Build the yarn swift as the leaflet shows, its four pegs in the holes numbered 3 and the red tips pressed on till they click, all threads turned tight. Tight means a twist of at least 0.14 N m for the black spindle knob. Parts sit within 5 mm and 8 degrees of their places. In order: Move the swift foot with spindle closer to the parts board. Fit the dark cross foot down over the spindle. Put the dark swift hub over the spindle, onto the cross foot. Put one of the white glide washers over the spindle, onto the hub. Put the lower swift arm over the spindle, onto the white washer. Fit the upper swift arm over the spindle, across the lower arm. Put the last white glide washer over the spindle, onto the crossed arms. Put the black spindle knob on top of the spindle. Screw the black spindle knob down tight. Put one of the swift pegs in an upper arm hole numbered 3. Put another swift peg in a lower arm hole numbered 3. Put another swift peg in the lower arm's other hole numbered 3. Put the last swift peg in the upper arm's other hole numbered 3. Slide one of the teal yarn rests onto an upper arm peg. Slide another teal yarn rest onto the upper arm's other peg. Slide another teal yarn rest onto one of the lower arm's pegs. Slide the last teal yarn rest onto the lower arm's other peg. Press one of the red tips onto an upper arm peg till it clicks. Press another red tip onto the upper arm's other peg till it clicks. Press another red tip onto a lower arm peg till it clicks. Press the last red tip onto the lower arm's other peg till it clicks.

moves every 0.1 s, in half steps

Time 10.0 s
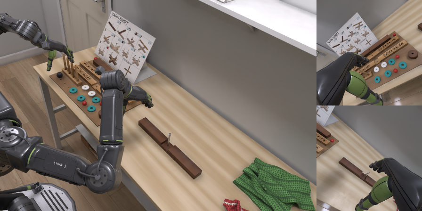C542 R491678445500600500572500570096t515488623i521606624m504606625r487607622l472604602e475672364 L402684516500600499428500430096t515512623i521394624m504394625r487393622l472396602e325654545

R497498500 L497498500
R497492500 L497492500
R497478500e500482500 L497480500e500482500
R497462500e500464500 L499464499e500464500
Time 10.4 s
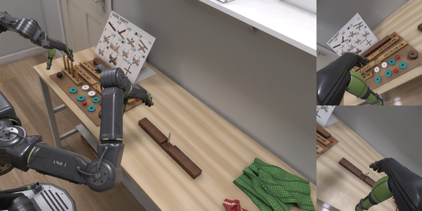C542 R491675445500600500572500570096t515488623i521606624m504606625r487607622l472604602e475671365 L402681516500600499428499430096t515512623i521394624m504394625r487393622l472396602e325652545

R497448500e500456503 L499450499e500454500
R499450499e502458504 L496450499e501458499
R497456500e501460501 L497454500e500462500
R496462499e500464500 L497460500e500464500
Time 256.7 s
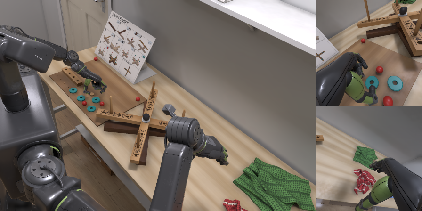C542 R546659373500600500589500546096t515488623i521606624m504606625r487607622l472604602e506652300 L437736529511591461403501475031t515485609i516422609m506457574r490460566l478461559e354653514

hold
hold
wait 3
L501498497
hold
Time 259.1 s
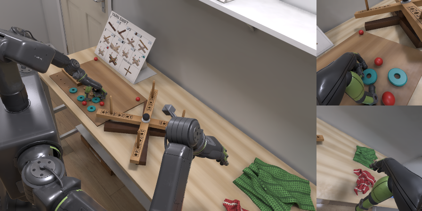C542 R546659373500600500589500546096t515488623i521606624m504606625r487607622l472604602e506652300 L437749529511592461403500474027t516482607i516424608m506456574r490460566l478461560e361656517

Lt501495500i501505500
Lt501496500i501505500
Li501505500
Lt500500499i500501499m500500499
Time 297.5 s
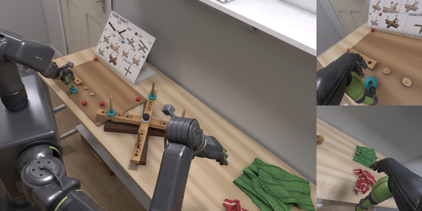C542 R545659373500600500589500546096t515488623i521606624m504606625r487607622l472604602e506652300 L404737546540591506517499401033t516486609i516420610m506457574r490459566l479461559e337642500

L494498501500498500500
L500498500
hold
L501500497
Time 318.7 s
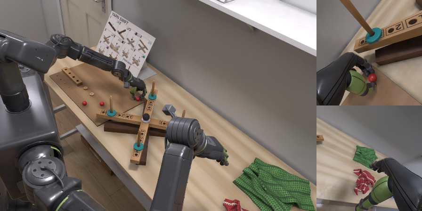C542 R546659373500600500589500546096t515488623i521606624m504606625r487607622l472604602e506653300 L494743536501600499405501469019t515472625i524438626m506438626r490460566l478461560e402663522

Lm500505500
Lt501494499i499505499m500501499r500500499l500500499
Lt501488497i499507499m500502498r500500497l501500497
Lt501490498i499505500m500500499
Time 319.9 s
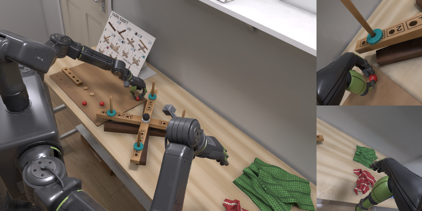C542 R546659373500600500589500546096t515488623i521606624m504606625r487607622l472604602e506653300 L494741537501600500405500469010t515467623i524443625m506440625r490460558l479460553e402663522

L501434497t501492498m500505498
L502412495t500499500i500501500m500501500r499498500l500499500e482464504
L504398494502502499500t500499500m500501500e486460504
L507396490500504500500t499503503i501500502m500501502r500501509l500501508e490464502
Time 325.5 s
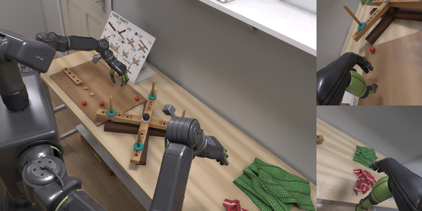C542 R546659373500600500589500546096t515488623i521606624m504606625r487607622l472604602e506652299 L465733555501600500406501534036t515479624i524428625m507427625r490460566l479461559e388662523

hold
L497498499500502500500
hold
hold
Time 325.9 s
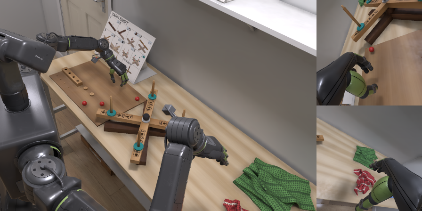C542 R546659373500600500589500546096t515488623i521606624m504606625r487607622l472604602e506652299 L465734555501600500407501536036t515479624i524428625m507427625r490460566l479461559e388663523

L493496485500494500500
L486496474500486500500e462478498
L474494459501476502500e444474497
L468492446501470502500
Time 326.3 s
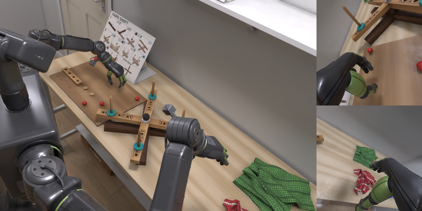C542 R546659373500600500589500546096t515488623i521606624m504606625r487607622l472604602e506652299 L461733549500600500403500524036t515479624i524428625m507427625r490460566l479461559e381659522

L463492435500466500500
L462490432500464500500
L462492427500462500500
L463492429499462498500
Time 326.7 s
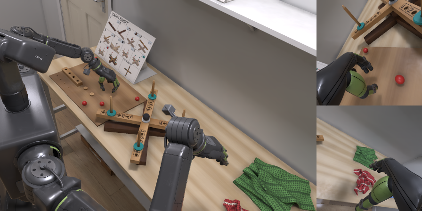C542 R545659373500600500589500546096t515488623i521606624m504606625r487607622l472604602e506652299 L453732534500600500400500497036t515479624i524428625m507427625r490460566l479461559e364655518

L464492433499464498500
L468494440500468500500
L477494455498476501500
L485496472498482501500
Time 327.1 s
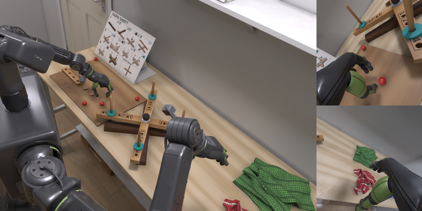C542 R546659373500600500589500546096t515488623i521606624m504606625r487607622l472604602e506653300 L447731522501600499403500477036t515479624i524428625m507427625r490460566l479461559e355653514

L491498486
hold
L499498498500500500500
hold
hold
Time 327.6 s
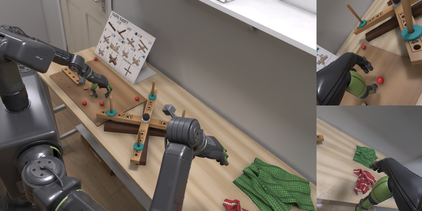C542 R546659373500600500589500546096t515488623i521606624m504606625r487607622l472604602e506653300 L446731521500600499403500474036t515479624i524428625m507427625r490460566l479461559e354652514

L500510500
L500522500
L499534498
L499538498
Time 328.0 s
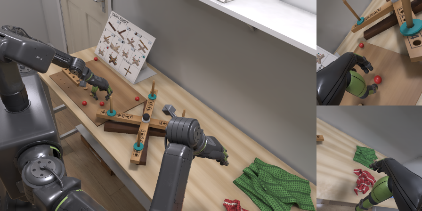C542 R546659373500600500589500546096t515488623i521606624m504606625r487607622l472604602e506653300 L447737521500600498403500474036t515479624i524428625m507427625r490460566l479461559e356653515

L499536498
L499530498
L497520499
L497512499
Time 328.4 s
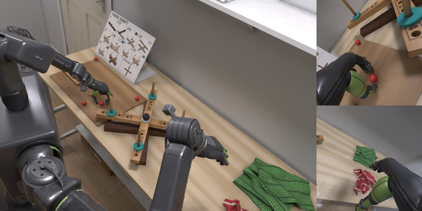C542 R546659373500600500589500546096t515488623i521606624m504606625r487607622l472604602e506653300 L447743521500600498403500474036t515479624i524428625m507427625r490460566l479461559e359655516

hold
L499500498
hold
Lt500495500i500505500m500504500
hold
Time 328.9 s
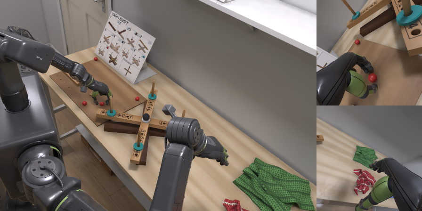C542 R546659373500600500589500546096t515488623i521606624m504606625r487607622l472604602e506653300 L447743521500600499403500474035t515478624i524428625m507428625r490460566l479461559e359655516

Lt500495500i500505500m500504500
Lt500496500i500505500m500504500
Lt500496500i500505500m500504500
Li500505500m500504500
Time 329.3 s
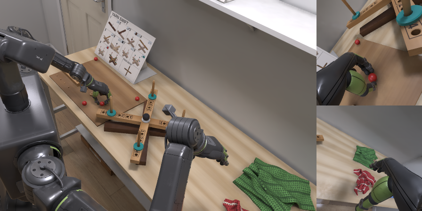C542 R546659373500600500589500546096t515488623i521606624m504606625r487607622l472604602e506653300 L447743521500600499403500474023t515472624i524435625m507433625r490460566l479461559e359655516

Lt500496500i500505500m500504500
Lt500501500i500501500m500504500
Lm500504501
Lm500504501
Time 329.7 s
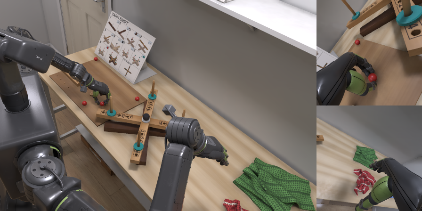C542 R546659373500600500589500546096t515488623i521606624m504606625r487607622l472604602e506653300 L447743521500600499403500474020t515472625i524437626m507438625r490460566l479461559e359655516

Lt500498500i500502500m499500500
Lt500492499i499504499m500501499r500500499
Lt500490498i499505499m500502498r500500497l500500497
Lt500493498i499504499m500502499l501500497
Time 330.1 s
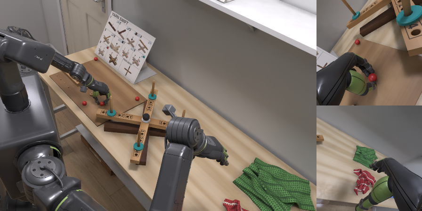C542 R546659373500600500589500546096t515488623i521606624m504606625r487607622l472604602e506653300 L447743521500600499403500474018t515471625i524438626m506439625r490460565l479461559e359655516

Lt501493498r500500497
Lt501492498i499505499m500503499r500500497l501499498
Lt501491498i499506498l500500498
Lt501490498i499507498m500504498r500500497l500500498
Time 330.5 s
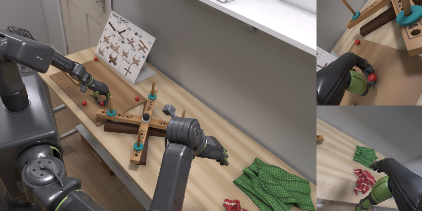C542 R546659373500600500589500546096t515488623i521606624m504606625r487607622l472604602e506653300 L447743521500600499403500474017t515471624i524438626m506439625r490460562l479460555e359655516

Lr500500497l500500498
L497490499l500499498
L497472499t502489497r500499497l500499498
L505448497l500499498
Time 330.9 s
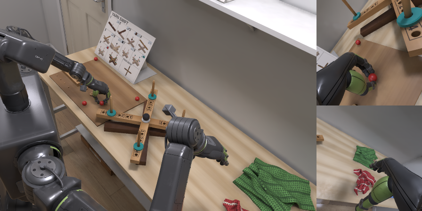C542 R546659373500600500589500546096t515488623i521606624m504606625r487607622l472604602e506653300 L446741521500600499403500474017t515471624i524438626m506440625r490460559l479460553e358654516

L515426493
L527412487500502500500t501489497i499507498r500499499l500499499
L543408478500504500500m500504499l500499499
L555410472499506498500t501488497i499508498r500499499
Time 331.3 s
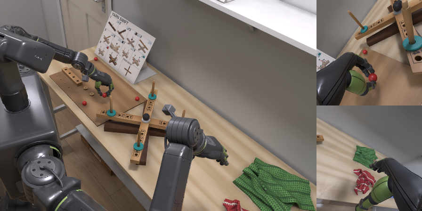C542 R545659373500600500589500546096t515488623i521606624m504606625r487607622l472604602e506653300 L452724519501600499403500475016t515470624i524438626m506440625r490459557l478459551e357653515

L559412470t502487496i498508497r499499499
L560412472500504500500m499505498
L559412470500506500500r499498499
Re502500499 L563416469e563490522
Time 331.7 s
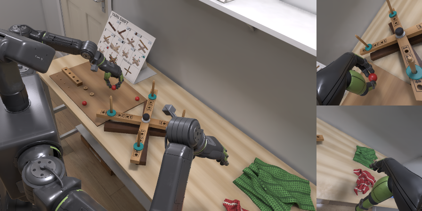C542 R546659373500600500589500546096t515488623i521606624m504606625r487607622l472604602e506653300 L465706513501600499402500480016t515470624i524438625m506440625r490458556l478458551e366653519

Re502500499 L570422465499504498500e576484522
L577434462499506498500
L583448459499506498500
L588458457499508498500
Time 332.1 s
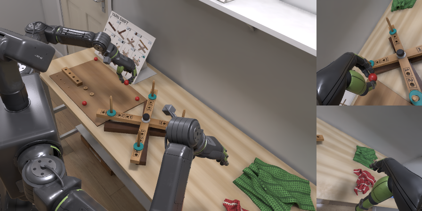C542 R546659373500600500589500546096t515488623i521606624m504606625r487607622l472604602e506653300 L479693506501600498401501483015t515470624i524438625m506440625r489457556l478458551e385650523

L591472453499508498500e604486500
L594484452499508498500e605486493
L594492452499508498500
L594496452501508497500
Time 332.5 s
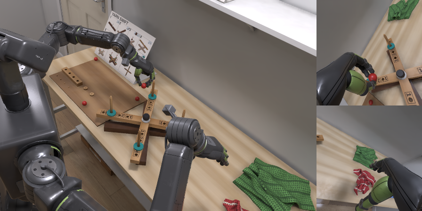C542 R546659373500600500589500546096t515488623i521606624m504606625r487607622l472604602e506653300 L503687496501600497401501490015t515470624i524438625m506440625r489457556l478458551e407648522

L593500454501508497500
L595500454499508498500
L595498454499506498500
L594498452501508497500m500503499e592496451
